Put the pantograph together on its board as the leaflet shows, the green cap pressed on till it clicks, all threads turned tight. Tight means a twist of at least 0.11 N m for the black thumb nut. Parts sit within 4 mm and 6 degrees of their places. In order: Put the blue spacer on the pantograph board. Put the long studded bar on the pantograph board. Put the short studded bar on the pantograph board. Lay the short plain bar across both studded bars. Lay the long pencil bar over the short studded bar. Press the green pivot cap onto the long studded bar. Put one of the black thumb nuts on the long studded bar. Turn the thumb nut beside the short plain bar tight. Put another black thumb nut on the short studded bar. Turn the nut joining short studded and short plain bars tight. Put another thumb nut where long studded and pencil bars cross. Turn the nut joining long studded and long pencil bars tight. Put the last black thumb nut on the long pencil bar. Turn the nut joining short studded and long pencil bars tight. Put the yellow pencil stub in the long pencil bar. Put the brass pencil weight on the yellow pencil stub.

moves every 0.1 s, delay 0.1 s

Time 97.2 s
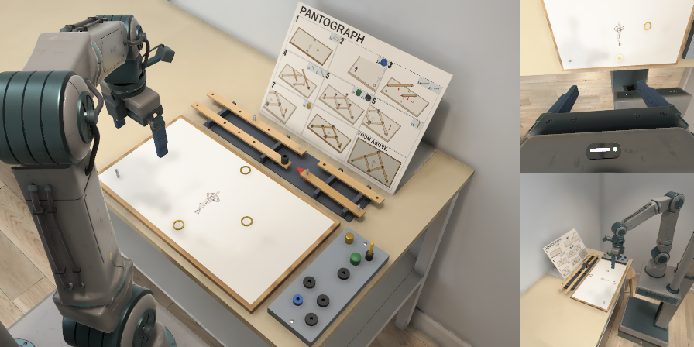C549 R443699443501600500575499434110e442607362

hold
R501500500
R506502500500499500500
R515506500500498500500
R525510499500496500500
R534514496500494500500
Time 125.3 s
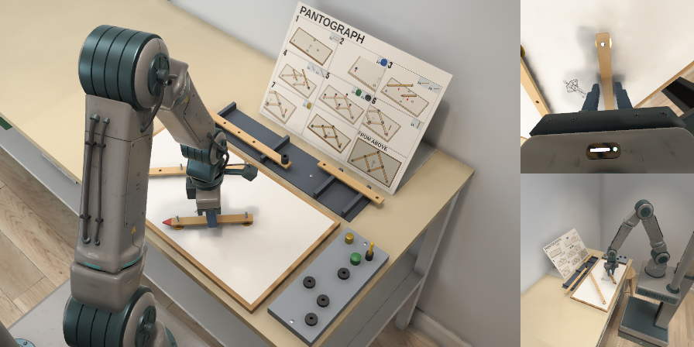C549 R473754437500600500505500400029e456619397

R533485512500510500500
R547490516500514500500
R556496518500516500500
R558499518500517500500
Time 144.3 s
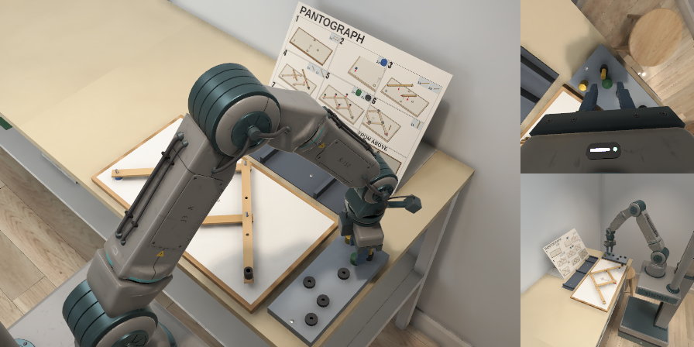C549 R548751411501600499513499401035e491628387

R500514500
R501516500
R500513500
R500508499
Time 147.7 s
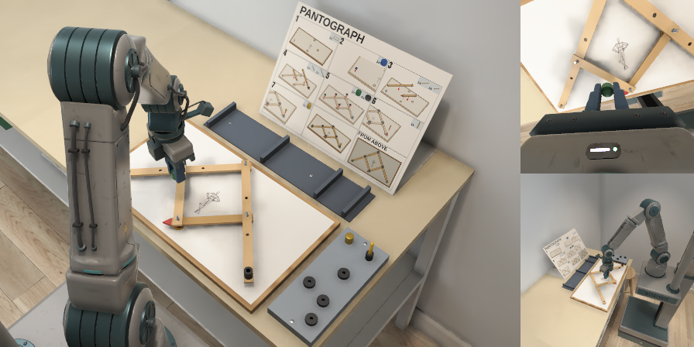C549 R451739456501600500560499420021e448617394

R441501528500491500500
R445503526500492500500
R451505523501492501500
R462510518501494501500
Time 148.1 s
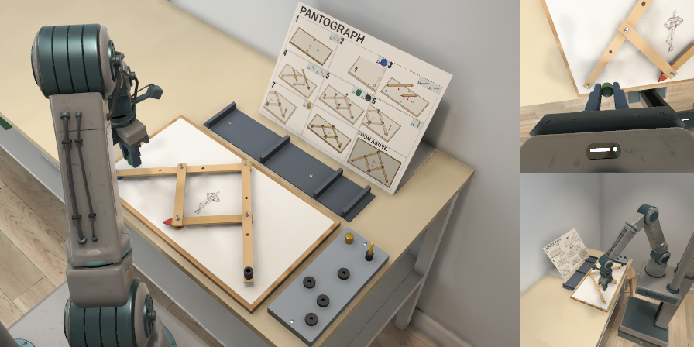C549 R426740468501600499570499428021e439621403

R474515513501496500500
R486519507
R494519503
R499512501
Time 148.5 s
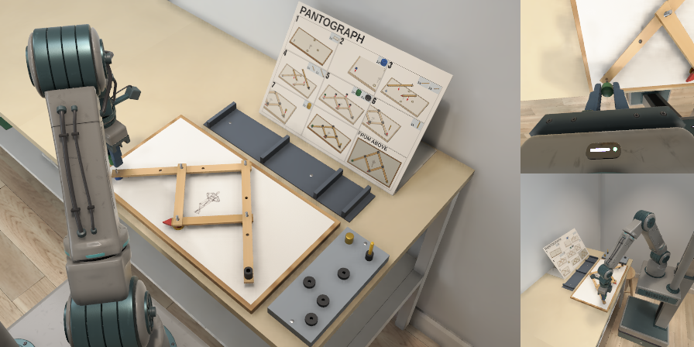C549 R416747472501600500573499432021e433627411

hold
hold
R501499499
hold
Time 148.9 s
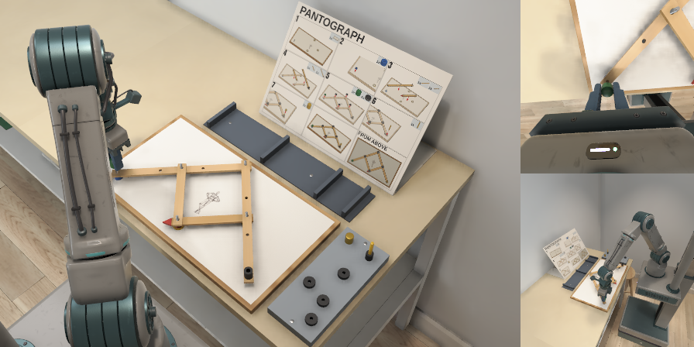C549 R415749473501600501573500432021e433629412

R500502500
R500505500
R500506500
R501505500
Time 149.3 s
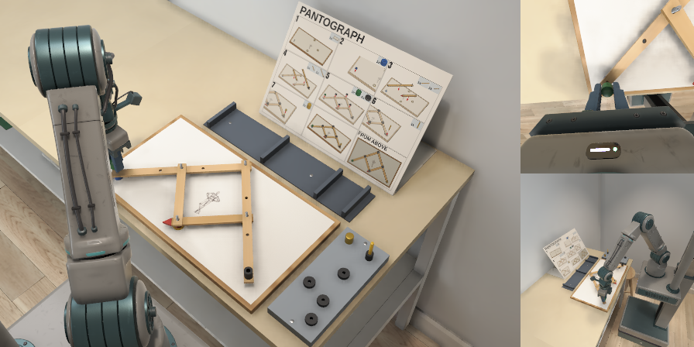C549 R415750473501600500573500432021e433629413

R501505499
R500506499
R500506500
R500506500
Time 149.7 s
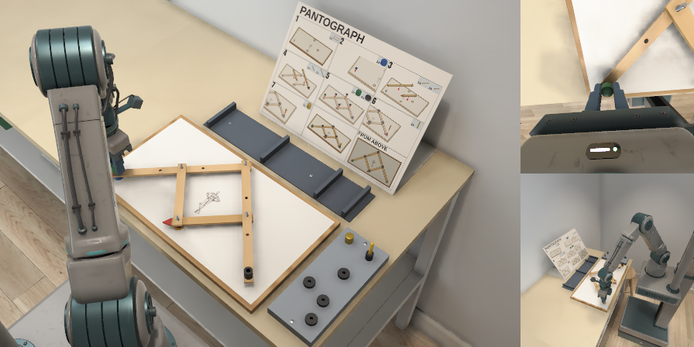C549 R416753472501600501573500432021e432630414

R500505500
R500505500
R500505500
R500505500
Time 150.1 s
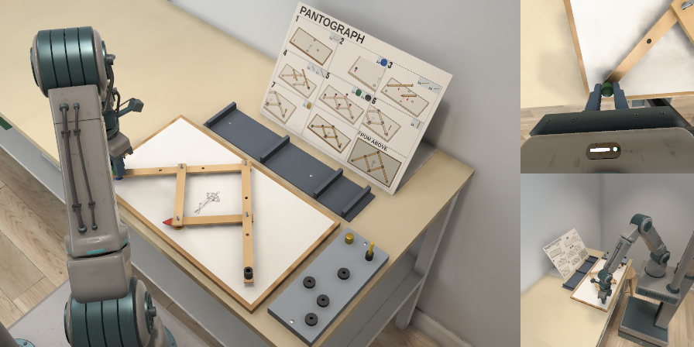C549 R416755473501600501573500432021e432631415

hold
hold
R500500500
hold
hold
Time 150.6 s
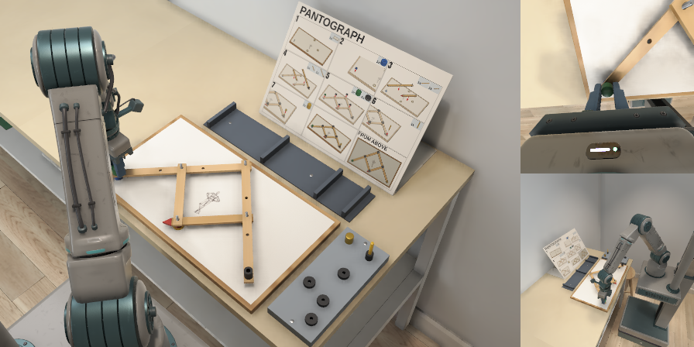C549 R416755473501600501573500432021e432631416

hold
hold
hold
R500500499
R500499499
hold
R500499500
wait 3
R501502500
R501504500
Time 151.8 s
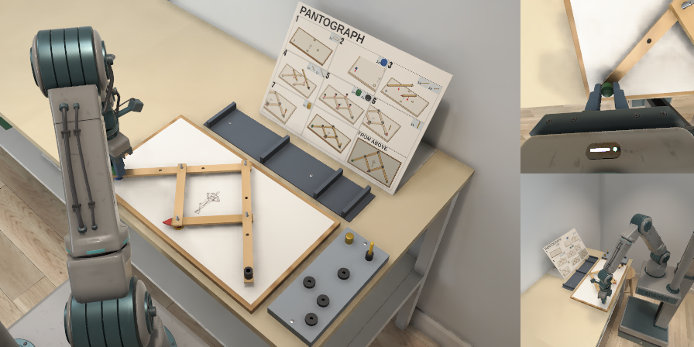C549 R415755472501600501573500432021e432631415

R500506500
R500507500
hold
hold
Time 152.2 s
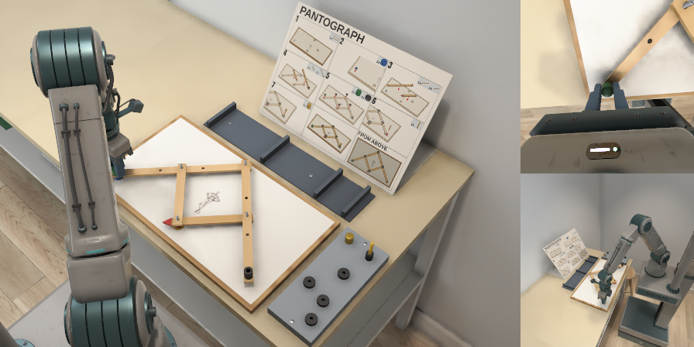C549 R415755473501600501573500432021e432632416

R501503500
R501501500
R501500500
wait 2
R500501500
R500504500
R500506500
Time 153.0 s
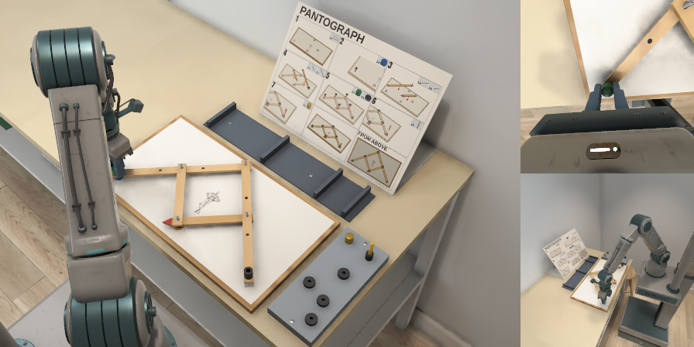C549 R416755473501600500573500432021e432632416

R501508500
hold
hold
R501504500
R501502500
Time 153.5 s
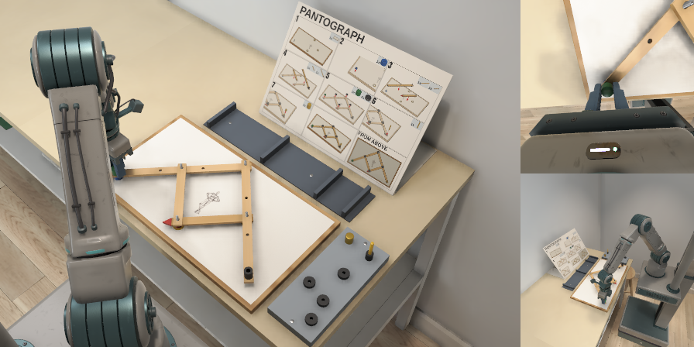C549 R416755473501600501573500432021e432632416

R500501500
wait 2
R501502500
R501504500
R501507500
R501509500
R501510500
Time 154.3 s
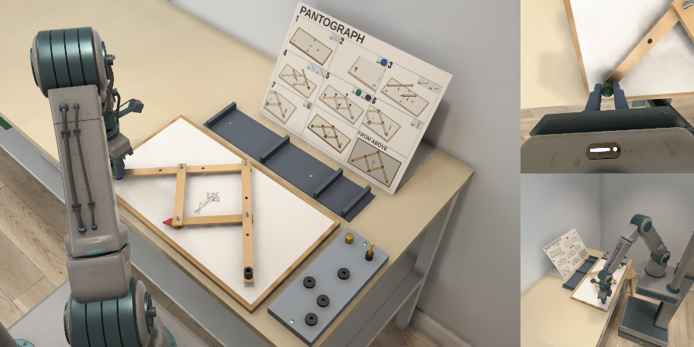C549 R416755473501600501573500432021e432632416

hold
hold
R501504499
R501499499
R501498499
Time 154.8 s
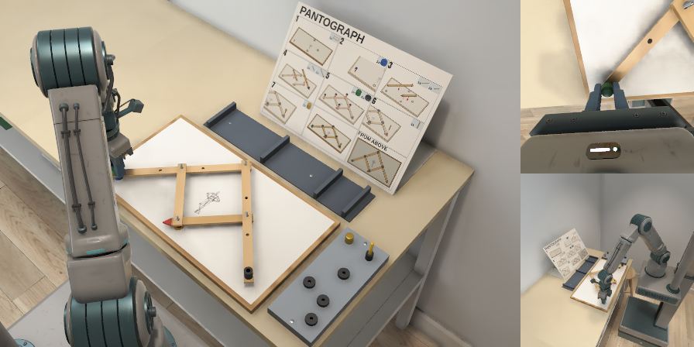C549 R415755473501600501573500432021e432632416

hold
hold
R500500499
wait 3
R500500500500500500510
hold
hold
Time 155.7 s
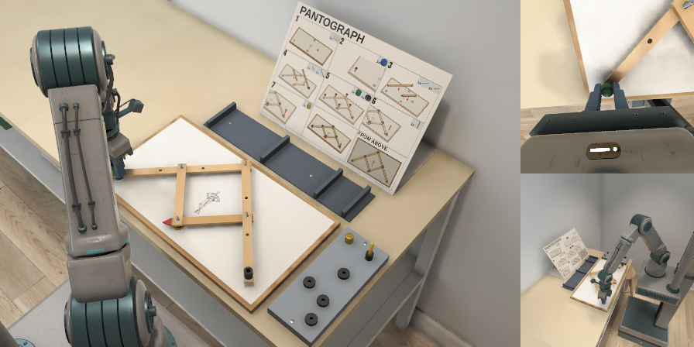C549 R416755472501600501573500432031e432631416

hold
R501495499
R503485497
R510479493500499500500
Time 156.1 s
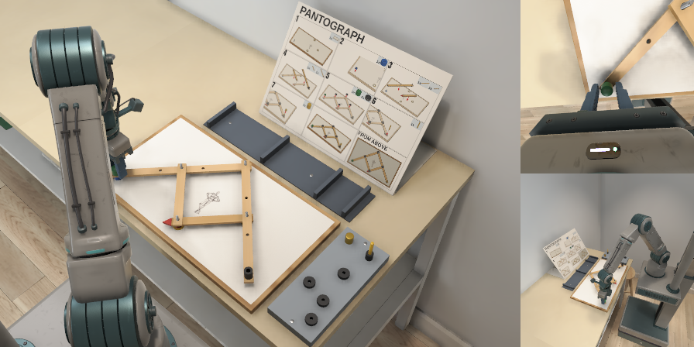C549 R416754472501600501573500432031e432631415

R522480485499497500500
R534486477499495500500
R543493469500494500500
R549497465500494500503
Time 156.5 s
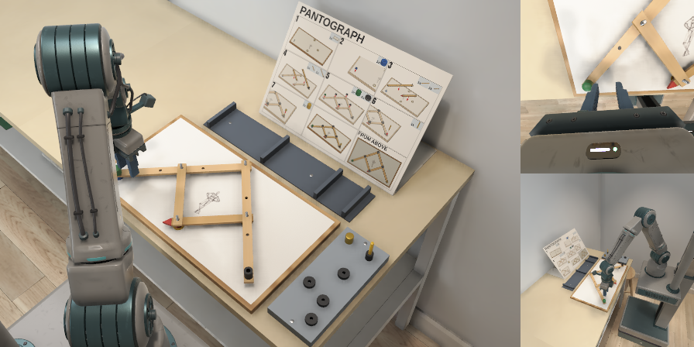C549 R427747465501600500577500436031e438624407

R551499464500494500500
R551500464500494500500
R551500464500493500500
R551500464499493500500
